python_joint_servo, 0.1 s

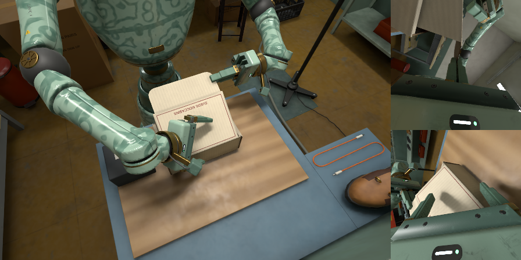R joints 79 12 -78 47 143 -83 4, 576 6 128, -15 72 -68, 63 -46 -63, 108. L joints 25 39 -27 100 149 -74 46, 428 103 182, 0 -100 0, 26 0 97, 2. Torso joints 368. Base. Camera 800 -97 635, -46 17 -87, 38 92 -2
right.servo_j([1.379, 0.216, -1.369, 0.824, 2.498, -1.454, 0.069])
right.gripper.move(0.108)
left.servo_j([0.443, 0.679, -0.479, 1.742, 2.607, -1.292, 0.799])
left.gripper.move(0.002)
torso.move(0.368)
base.move(0.000, 0.000, 0.000)

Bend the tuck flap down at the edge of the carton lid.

right.servo_j([1.373, 0.210, -1.352, 0.827, 2.477, -1.456, 0.081])
left.servo_j([0.481, 0.682, -0.486, 1.737, 2.622, -1.288, 0.838])
left.gripper.move(0.000)
torso.move(0.367)
